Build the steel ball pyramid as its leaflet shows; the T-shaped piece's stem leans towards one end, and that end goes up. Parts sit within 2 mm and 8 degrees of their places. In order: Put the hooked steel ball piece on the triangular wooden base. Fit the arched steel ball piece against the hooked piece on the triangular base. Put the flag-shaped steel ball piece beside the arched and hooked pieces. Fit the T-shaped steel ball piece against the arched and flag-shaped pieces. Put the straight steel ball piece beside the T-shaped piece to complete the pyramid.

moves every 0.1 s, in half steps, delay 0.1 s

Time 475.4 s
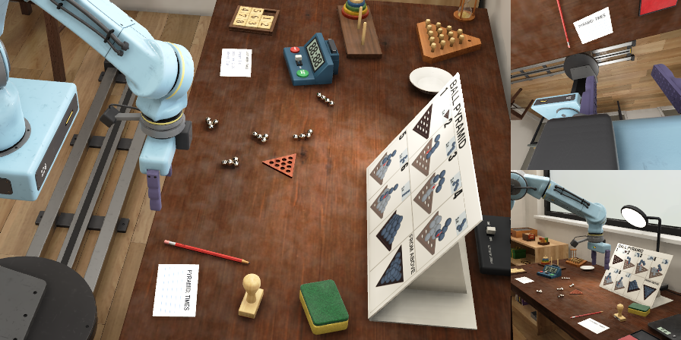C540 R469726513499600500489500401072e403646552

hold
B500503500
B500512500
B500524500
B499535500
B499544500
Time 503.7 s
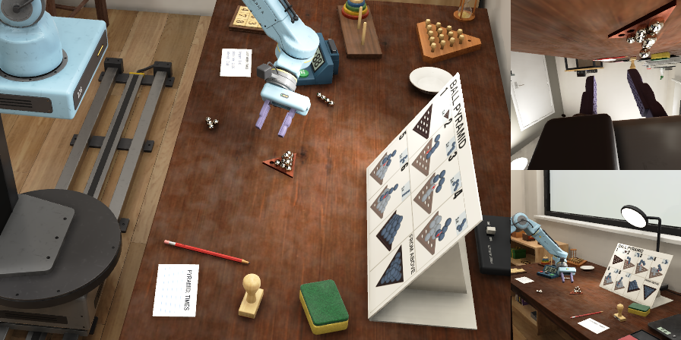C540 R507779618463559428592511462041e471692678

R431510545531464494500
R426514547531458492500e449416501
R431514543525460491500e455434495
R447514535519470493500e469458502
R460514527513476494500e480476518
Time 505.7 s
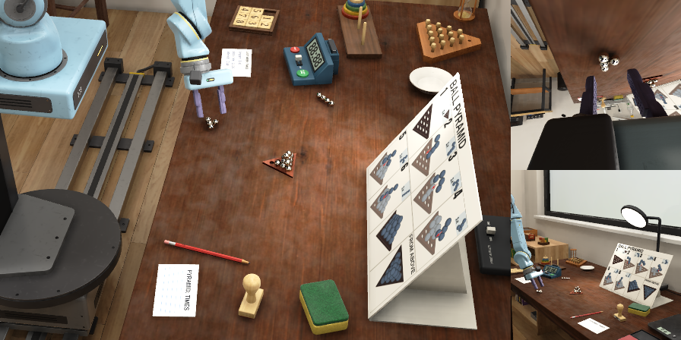C540 R477789639515587452595500531041e455667685

R504520501
R502514501
hold
hold
hold
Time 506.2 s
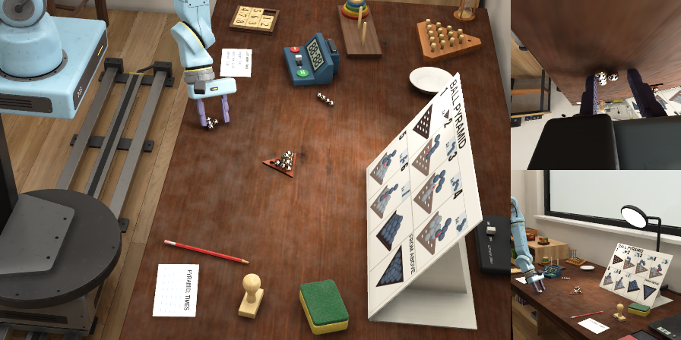C540 R478794638515587452595501531041e459671683

R500500500500500500460
hold
hold
hold
hold
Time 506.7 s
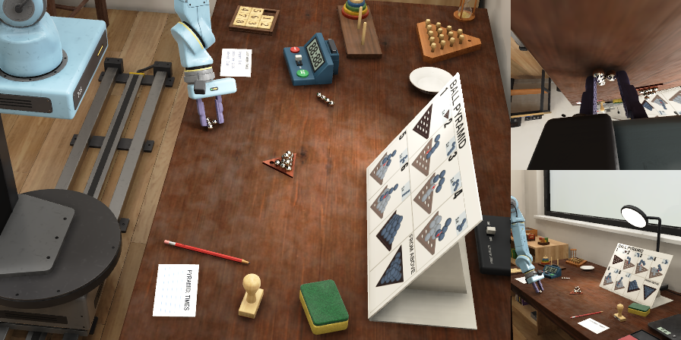C540 R478794638515587452595501531028e459671683

hold
R500498500
R500486500
R500472500
R500458500
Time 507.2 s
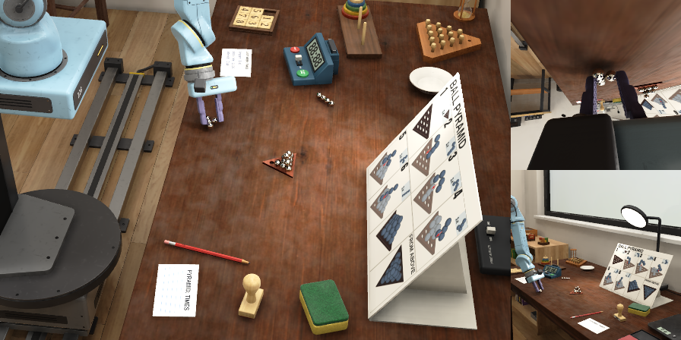C540 R478792638515587452595501531027e458670683

R500454500
R500470500
R500490500
hold
R500500500
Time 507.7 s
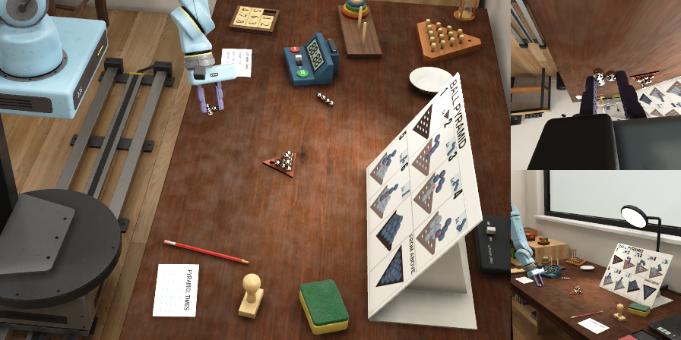C540 R478784638515587452595501531027e453665689

hold
R502500499499502498500
R505500495504508493500
R511500489509516487500
R523500479517534477500
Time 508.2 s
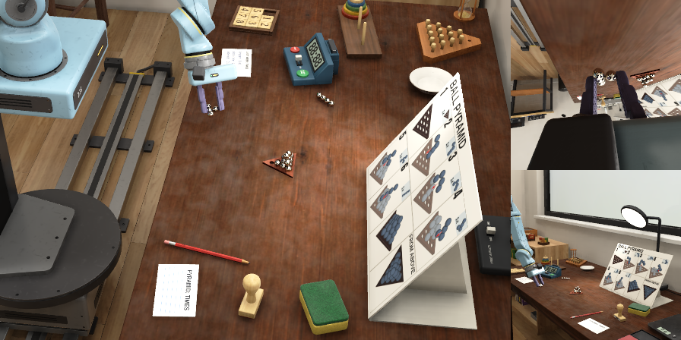C540 R479784638516587453596497527027e453664687

R535500474525550469500
R541498466528556466500
R541498468530556465500
R544498470531558467500
R545496467533560468500e491502422
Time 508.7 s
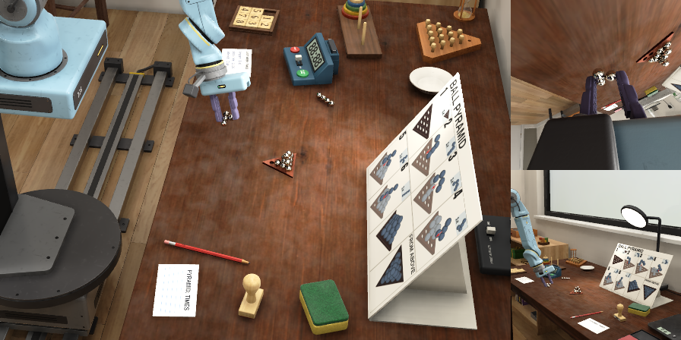C540 R489785630523591465591468476027e452661663

R544496470534558472500
R545496467534558472500
R545496467535558474500
R543494468534556479500
R537494476527544485500e497510464
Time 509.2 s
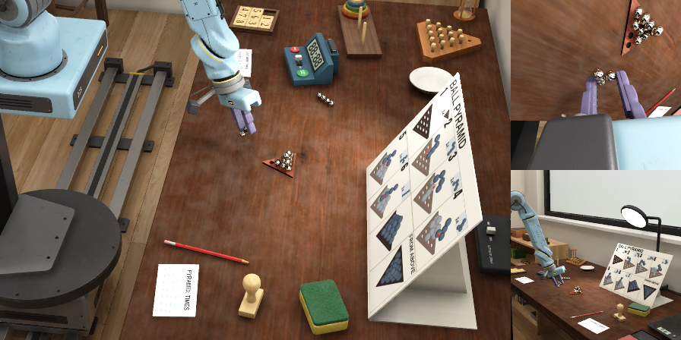C540 R501784621531593479552465422027e450663644

R528496482522532488500e487510443
R522496480518530491500e484510440
R523496484518530491500e483514443
R530496480526538489500
R537494469534548487500
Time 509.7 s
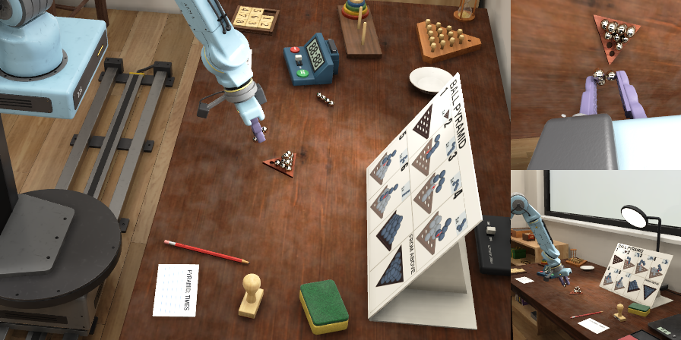C540 R508783616535593487519479404027e447666631

R533494470530544488500
R522494482521528492500
R512496493510514497500
R503500495504504499500
hold
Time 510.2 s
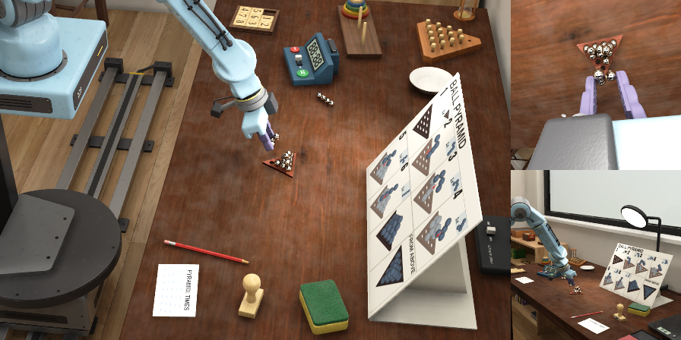C540 R515782610539592494490498401027e442672615

R500500500
hold
hold
R502510501
R505524503498502501500
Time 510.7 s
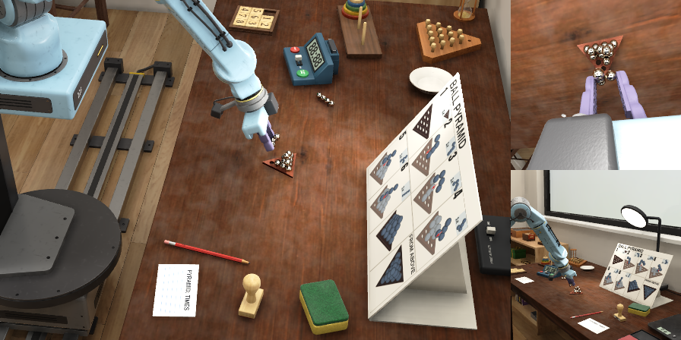C540 R515782610540592495491498400027e441673615

R511530503
R513530503
R514526498
R516520498
R514514498
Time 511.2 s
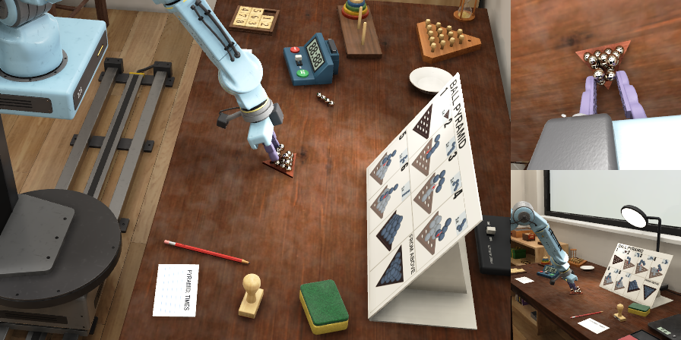C540 R518789611539592494490497401027e447678617

R510508499
R506504498
R504504499
hold
hold
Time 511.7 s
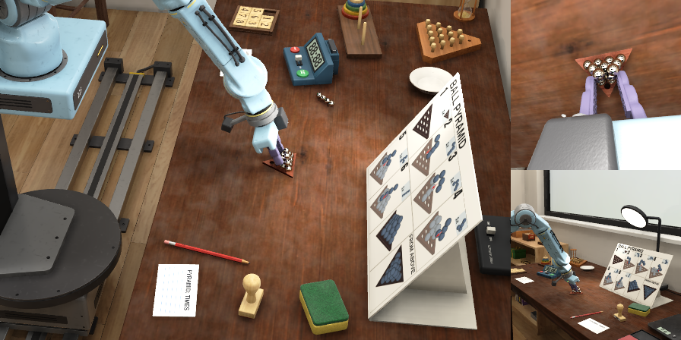C540 R520791610539592493490497401027e449681617

R500502500501500502514
R500502500501500502506
hold
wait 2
R501498502
R499494504
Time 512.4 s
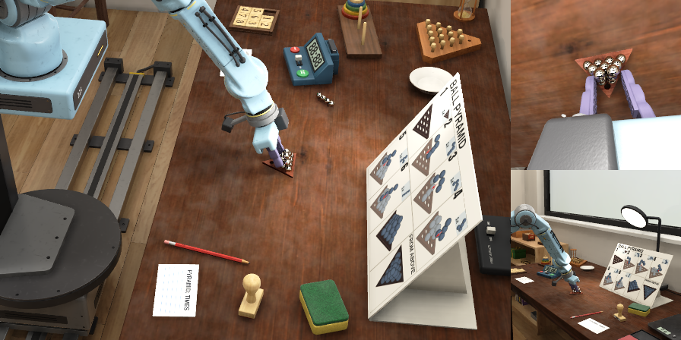C540 R520792610539592494490497401033e449681616

R497480503
R492464502
R496460507498492501500
R503466518495480505500
R511476534489462513500
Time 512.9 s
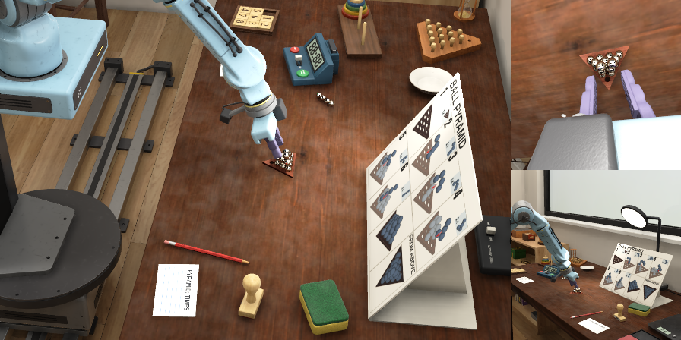C540 R519785612539592494492497400033e446677616

R515480550484442517500
R518484559482430519500
R517488557484428519500
R519490557488428518500
R519494557490426517500e526534503
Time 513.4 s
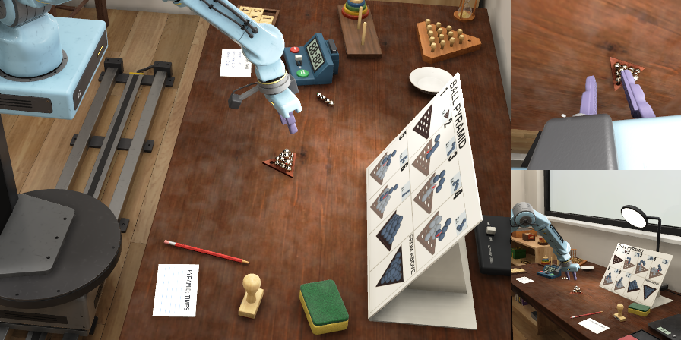C540 R524779624526596499544487411033e447680614

R521496556492424517500e529536509
R521500554494426516500e534538518
R523502556497424513500
R522506552501426512500
R524508552503426512500
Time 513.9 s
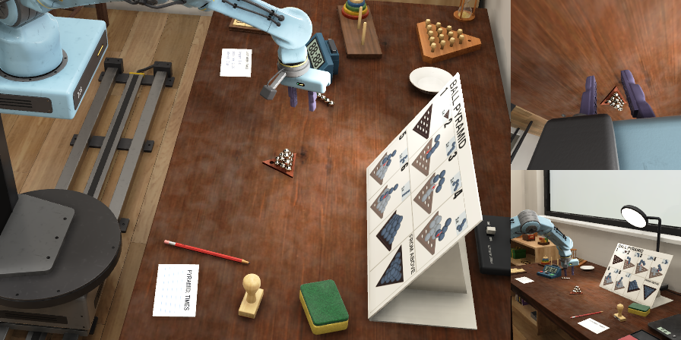C540 R530779640510599505593493463033e455690618

R527512553505424509500
R527516555506424509500
R527520555508424508500
R529522552512426507500
R529520552514428507500e537572554
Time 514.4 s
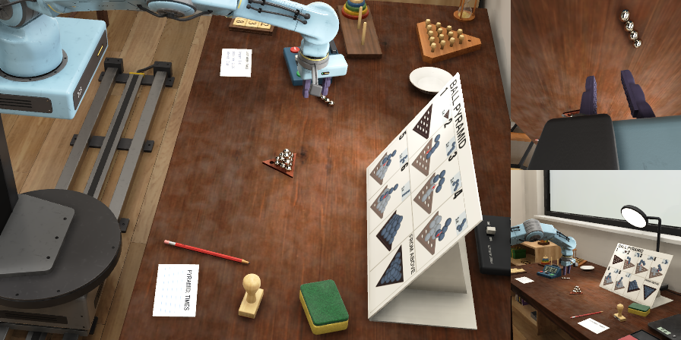C540 R537782654494599512595502532033e466703629

R522518542512444505500e526564545
R514516527509462504500e520548536
R507508512504480501500
R503504505502492499500
hold
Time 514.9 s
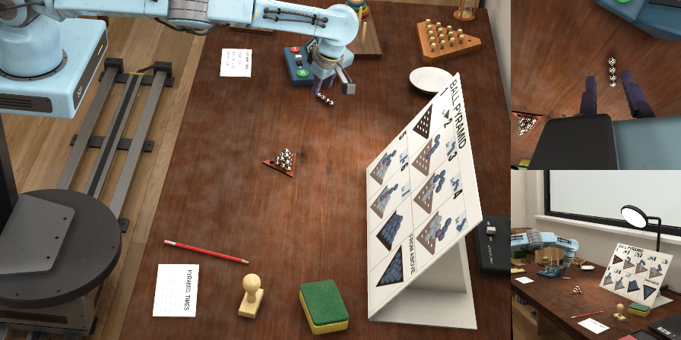C540 R542786663483597516571500571033e473717640

hold
R508510506500508500493
R516522514500514500500
R514530513501512502500
R506526507500508500500
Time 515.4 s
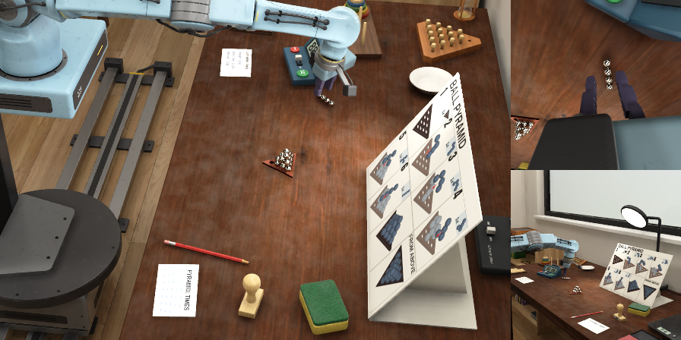C540 R544789665484597517574500567026e474720643

R502522501
R502514501
hold
hold
R500500500
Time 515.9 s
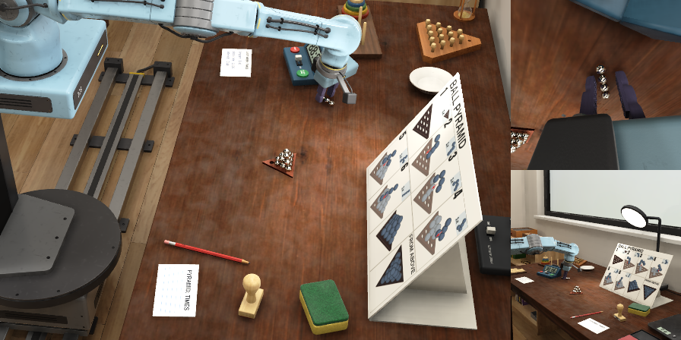C540 R545794666484597518576500565026e475724645

hold
R500500500500502500474
hold
hold
hold
hold
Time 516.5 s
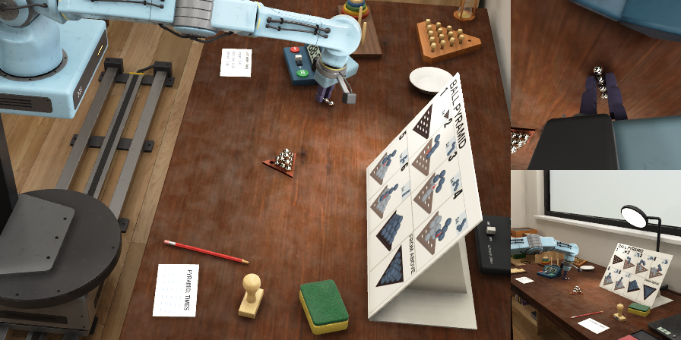C540 R545794666485597518577500564013e475723644

hold
R500498500
R500486500
R500472500
R500458500
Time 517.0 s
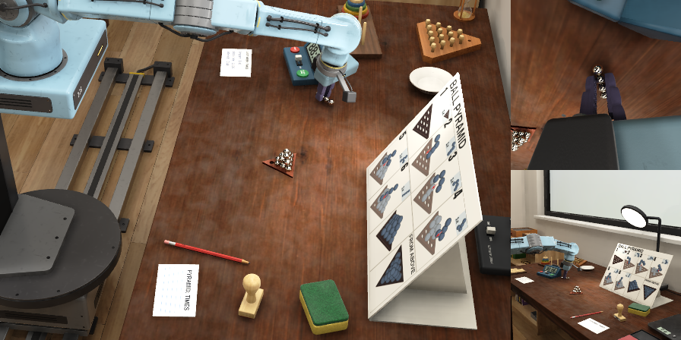C540 R545792666485597518577500564012e475723644

R500452500
R500468500
hold
hold
hold
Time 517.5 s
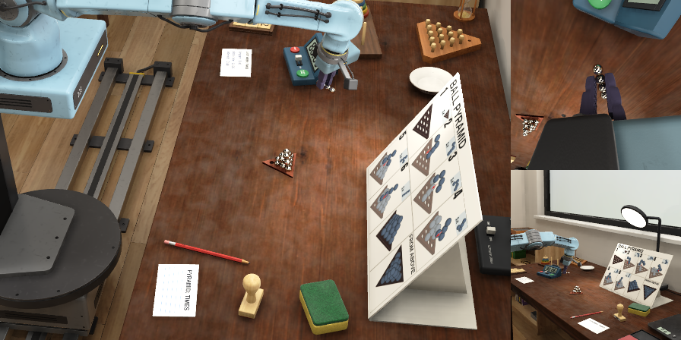C540 R545784666485597518577500564012e474717644

hold
R492500486500494494500
R483498469498490486500
R474494451496488478500
R469496444495484474500e454454405
R465494439495482472500e447460404
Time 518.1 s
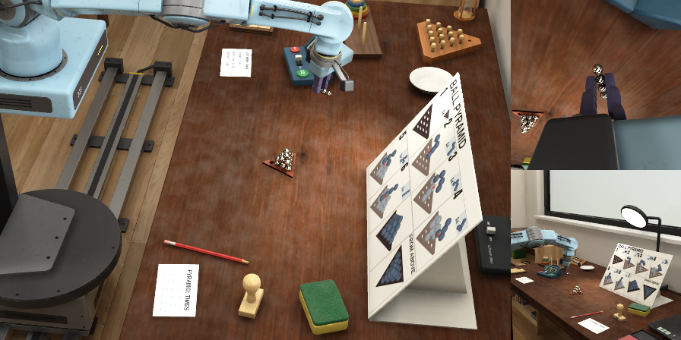C540 R542784660493599515572494569012e470710633

R460494428492480469500e435454404
R453492417488476464500e427450406
R449492410485474460500e416448409
R445490403483472459500e409448417
R445492403478472458500e409452429
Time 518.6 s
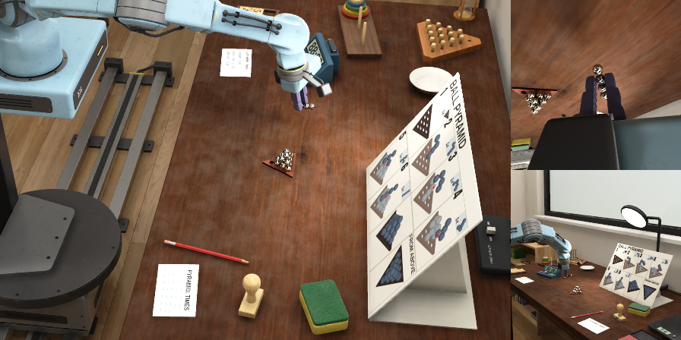C540 R530782639522597507552482584012e451697607

R446490405477474459500e413452445
R448490413478476463500e422456457
R456492427482480470500e430482456
R462494436481482474500e424518440
R469494444484486477500e424544433
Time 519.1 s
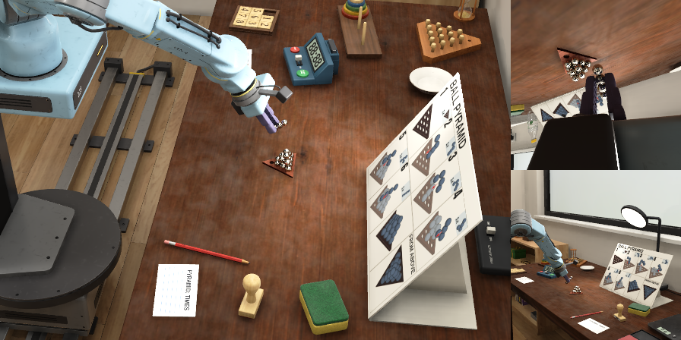C540 R515780616554584498525487596012e428687592

R476494457487490483500e439542448
R487496474491494490500
hold
R499500498499500498500
hold
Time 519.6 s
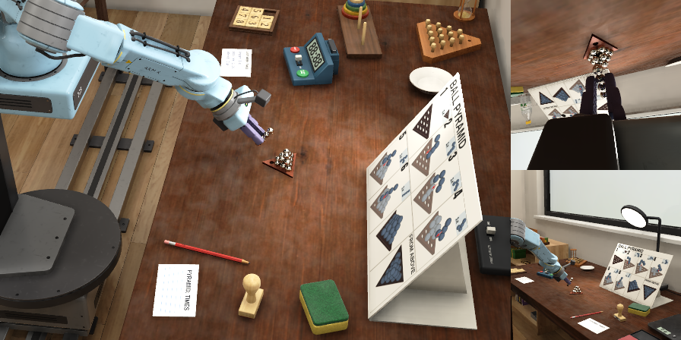C540 R509778606565576494515494599012e415694582

hold
R502502501
R513512501
R525524500501500502500
R529534499
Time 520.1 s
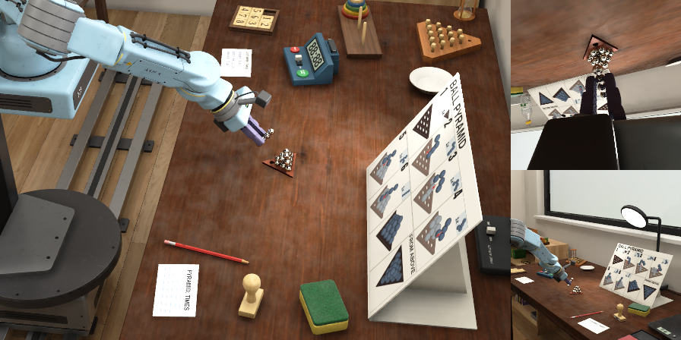C540 R510780606566575494515494599012e416695581

R525536500501502502500
R518532497
R512526499
R506522498
R506516498
